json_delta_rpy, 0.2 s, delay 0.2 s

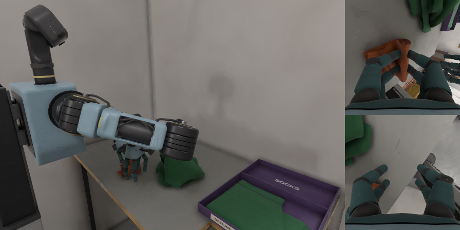R 289 -139 116, 0 1 -100, -91 -42 0, 59, tips 19 -38 131, 19 37 131, -19 37 131, -19 -37 131. L 370 47 58, -1 -71 -70, -1 -70 71, 5, tips 19 13 130, 19 -8 128, -19 -10 129, -19 13 131. Base. Camera -105 -785 574, 66 70 -27, 72 -69 -3

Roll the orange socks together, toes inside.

{"left": {"position": {"x": 0.4, "y": 9.4, "z": -2.1}, "rotation": {"roll": 0.0, "pitch": 0.2, "yaw": 0.3}, "grip": 0.00}}
